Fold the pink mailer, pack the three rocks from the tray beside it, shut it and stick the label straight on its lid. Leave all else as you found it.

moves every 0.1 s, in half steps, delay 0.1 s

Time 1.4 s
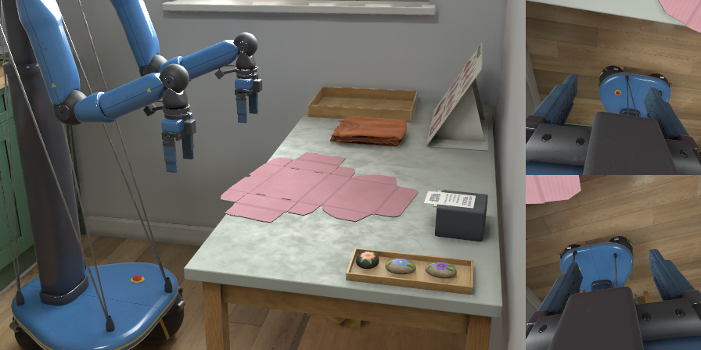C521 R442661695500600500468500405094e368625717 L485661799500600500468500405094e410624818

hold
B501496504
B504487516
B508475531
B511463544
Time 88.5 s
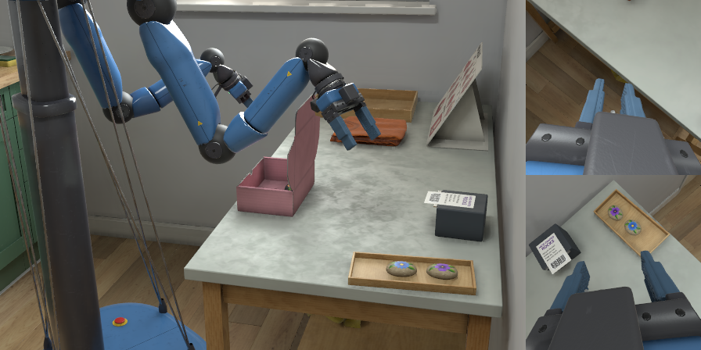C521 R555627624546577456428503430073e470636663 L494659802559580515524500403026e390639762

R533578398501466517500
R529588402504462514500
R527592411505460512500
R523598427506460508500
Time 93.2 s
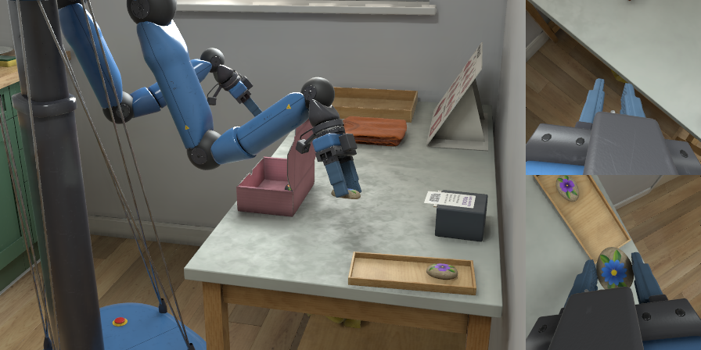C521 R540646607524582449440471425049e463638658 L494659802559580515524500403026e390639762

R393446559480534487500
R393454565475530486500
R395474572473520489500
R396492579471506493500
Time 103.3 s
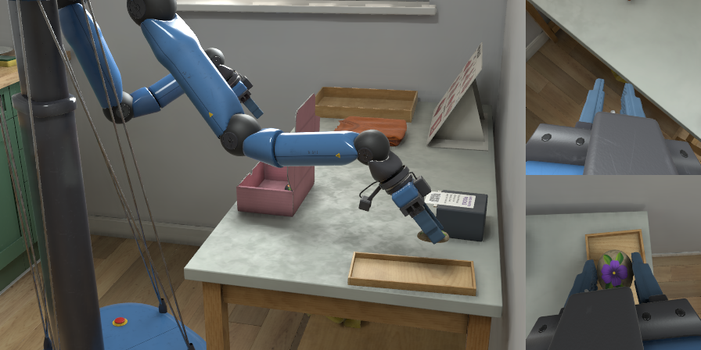C521 R587662588559577476482483403049e485623640 L494659801559580515524500403026e390639762

R405440543472506513500
R398446548477510514500
R394452552479512514500
R392454551482514514500
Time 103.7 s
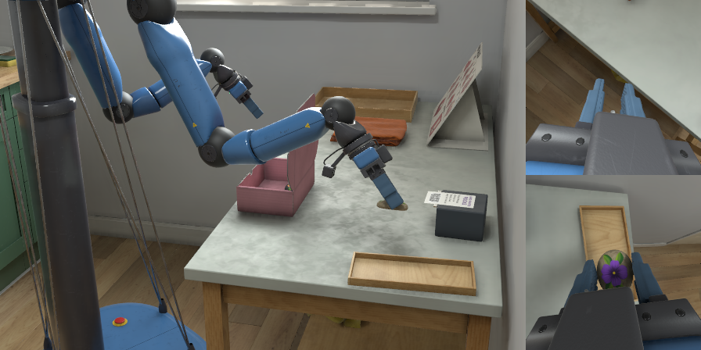C521 R565649598550576457480462410049e471634652 L494659802559580515524500403026e390639762

R391456550484516512500
R389458551485518511500
R388462552485518508500
R388466555485518508500
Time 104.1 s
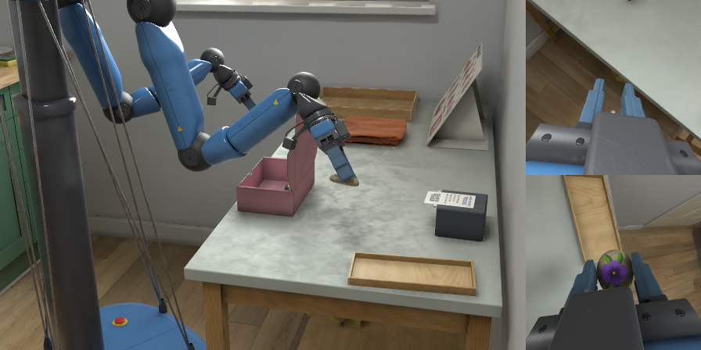C521 R541639610537573443473450418049e457640662 L494659802559580515524500403026e390639762

R387474560483516509500
R390482565482514511500
R396496570481510509500
R403510577481504509500
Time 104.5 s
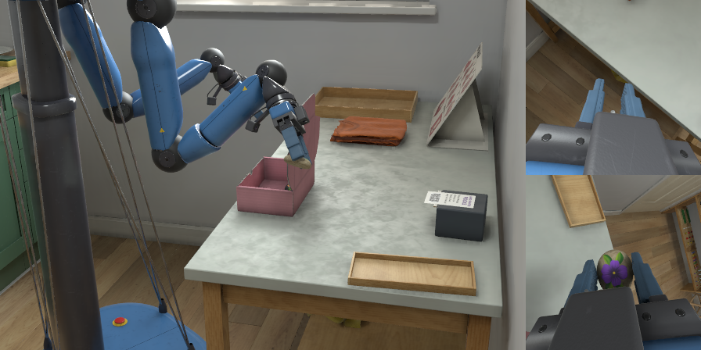C521 R516634624526567430467438428049e440643668 L494659802559580515524500403026e390639762

R418526585481494507500
R435538590483482504500
R455546594493474499500
R474552603504468493500
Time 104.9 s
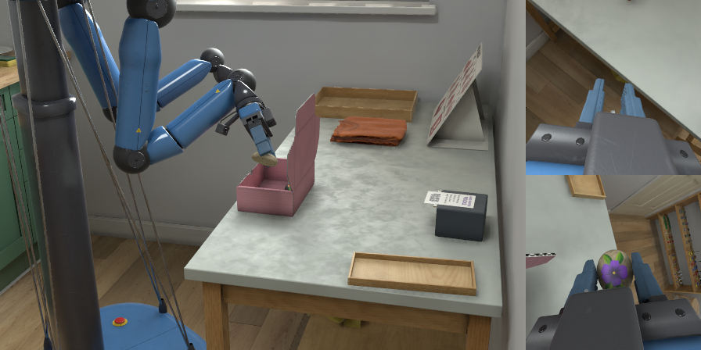C521 R500640644530558424475428435049e417641662 L494659802559580515524500403026e390639762

R490556615519468488500
R504552627533470484500
R511544634544478484500
R515538635554486484500
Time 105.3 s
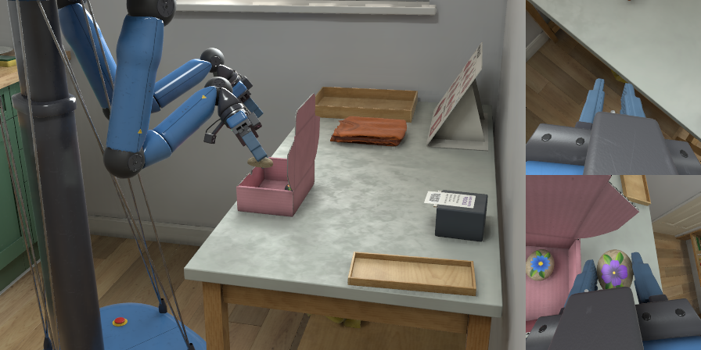C521 R498651670552564443483443420049e415638648 L494659801559580515524500403026e390639762

R516536628560498487500
R514536613562508488500
R513540584555514493500
R510540555544518496500
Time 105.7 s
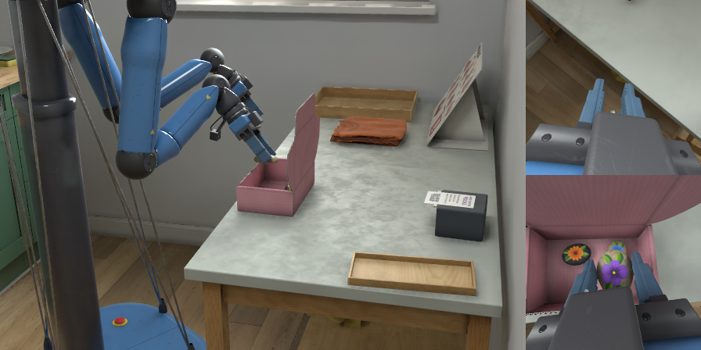C521 R502659695559576473477484404049e421640650 L494659802559580515524500403026e390639762

R506524529527512497500
R502508510
hold
hold
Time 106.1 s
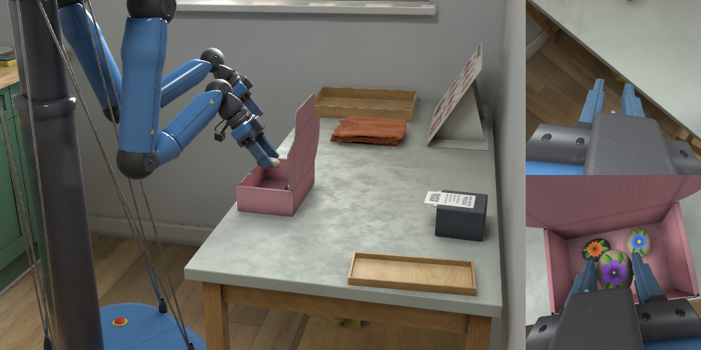C521 R503663700559579482470500405049e422640651 L494659802559580515524500403026e390639762

R499528501502500510500
R499556501504500517500
R500560500505500518500
R500554500507500517500
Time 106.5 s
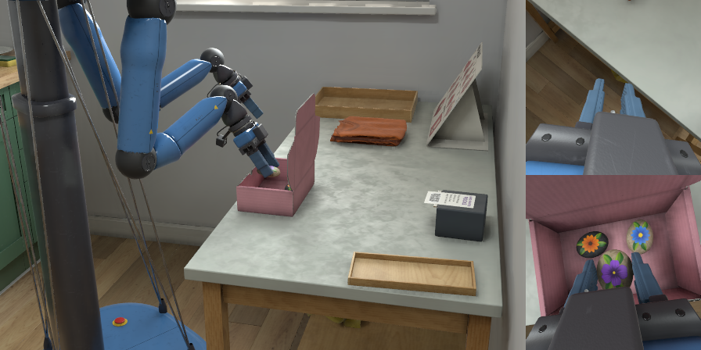C521 R503671701552584483470500405049e421640652 L494659802559580515524500403026e390639762

R500546500505500512500
R499538501503500508500
R499534501502500507500
R499534499502500507514
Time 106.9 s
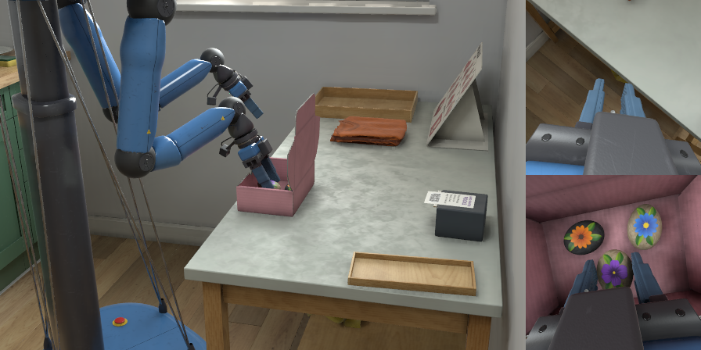C521 R503681701544589486470500405049e420640654 L494659802559580515524500403026e390639762

R500520500
hold
hold
hold
